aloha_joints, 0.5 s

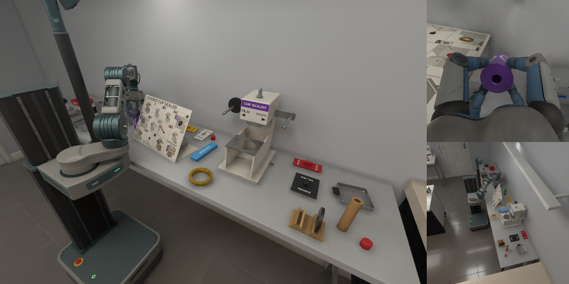R joints -58 -67 41 64 -15 86 5, -119 483 130, 9 -17 -98, -70 69 -18, 54, tips 0 -38 157, 37 0 157, 0 35 157, -35 0 157. Torso joints 593. Base. Camera 924 -295 647, -42 74 -52, 86 50 2
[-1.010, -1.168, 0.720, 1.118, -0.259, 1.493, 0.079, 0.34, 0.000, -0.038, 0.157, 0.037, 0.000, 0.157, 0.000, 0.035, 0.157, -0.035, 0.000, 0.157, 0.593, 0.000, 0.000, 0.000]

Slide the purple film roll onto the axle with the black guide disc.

[-0.785, -1.451, 0.416, 1.351, -0.295, 1.269, -0.017, 0.25, 0.000, -0.018, 0.150, 0.006, 0.000, 0.144, 0.000, 0.006, 0.144, -0.006, 0.000, 0.144, 0.593, 0.000, 0.000, 0.001]
